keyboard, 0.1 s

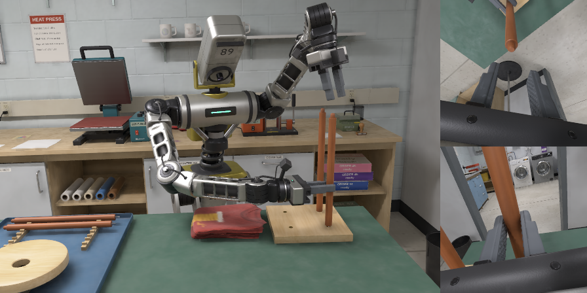R 298 404 1068, 99 -1 11, 11 0 -99, 19. L 306 140 1066, 22 97 -13, 79 -9 61, 37. Base. Camera 553, -1 25 97, 100 3 0

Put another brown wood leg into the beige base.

R> f3 z19 L> f5 k2 q11 j2
